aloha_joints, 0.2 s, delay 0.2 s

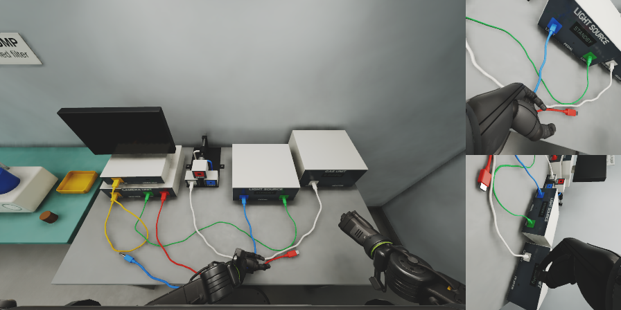R joints -66 64 14 131 -36 -27 30, 334 -372 1021, 58 -50 -64, 64 76 -1, 0, tips 12 34 103, 15 43 105, 5 37 57, -8 35 50, -18 34 46. L joints -6 23 -64 109 -2 -43 133, 238 -104 915, -3 -94 -34, -62 -25 74, 16, tips 13 -19 104, 13 -60 105, 6 -36 62, -8 -34 56, -18 -33 50. Torso joints 923. Base. Head 0 50. Camera 128 -2 1589, 65 0 -76, 0 -100 0
[-0.103, 0.394, -1.120, 1.903, -0.038, -0.743, 2.326, 0.20, 0.013, -0.019, 0.104, 0.013, -0.060, 0.105, 0.006, -0.036, 0.062, -0.008, -0.034, 0.056, -0.018, -0.033, 0.050, -1.158, 1.126, 0.251, 2.289, -0.631, -0.479, 0.529, 0.00, 0.012, 0.034, 0.103, 0.015, 0.043, 0.105, 0.005, 0.037, 0.057, -0.008, 0.035, 0.050, -0.018, 0.034, 0.046, 0.923, 0.000, 0.000, 0.000, -0.001, 0.869]

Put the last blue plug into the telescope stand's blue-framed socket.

[-0.131, 0.452, -1.102, 2.137, -0.011, -0.921, 2.326, 0.20, 0.013, -0.019, 0.104, 0.013, -0.060, 0.105, 0.006, -0.036, 0.062, -0.008, -0.034, 0.056, -0.017, -0.033, 0.050, -1.157, 1.127, 0.249, 2.289, -0.631, -0.481, 0.529, 0.00, 0.013, 0.038, 0.103, 0.015, 0.040, 0.104, 0.005, 0.037, 0.056, -0.009, 0.035, 0.050, -0.018, 0.034, 0.046, 0.923, 0.000, 0.000, 0.000, 0.000, 0.869]
